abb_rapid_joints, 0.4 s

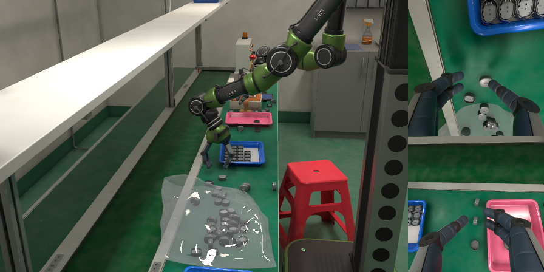R joints 38 -4 92 48 -99 36, 469 -353 151, 52 7 -85, 14 -99 0, 26, tips 0 -22 145, 12 21 147, -12 21 147. L joints -10 28 37 -2 -104 5, 512 156 50, 3 8 -100, -99 12 -2, 43, tips 0 31 145, 12 -30 146, -12 -29 146. Torso joints 776. Base. Camera 305 1668 749, 16 -92 -36, -99 -16 -2
T_ROB_R: MoveAbsJ [37.9,-3.7,91.8,48.3,-99.2,35.5], vmax, fine, tool0;
T_ROB_R: g_MoveTo 25.9;
T_ROB_R: Set_thumb [0.0,-22.1,145.2];
T_ROB_R: Set_index [11.5,20.8,146.6];
T_ROB_R: Set_middle [-11.5,20.8,146.6];
T_ROB_L: MoveAbsJ [-10.4,27.6,37.4,-1.6,-104.0,5.3], vmax, fine, tool0;
T_ROB_L: g_MoveTo 43.3;
T_ROB_L: Set_thumb [0.0,31.0,145.4];
T_ROB_L: Set_index [11.5,-29.5,146.5];
T_ROB_L: Set_middle [-11.5,-29.5,146.5];
Set_torso [776.2];
Set_base [0.0,0.0,0.0];

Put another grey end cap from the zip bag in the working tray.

T_ROB_R: g_MoveTo 26.5;
T_ROB_R: Set_thumb [0.0,-22.4,145.3];
T_ROB_R: Set_index [11.5,20.5,146.2];
T_ROB_R: Set_middle [-11.5,20.5,146.2];
T_ROB_L: MoveAbsJ [-15.9,18.5,54.2,-23.7,-104.7,-35.3], vmax, fine, tool0;
T_ROB_L: g_MoveTo 32.8;
T_ROB_L: Set_thumb [0.0,23.9,144.9];
T_ROB_L: Set_index [11.5,-23.4,146.0];
T_ROB_L: Set_middle [-11.5,-23.3,145.9];
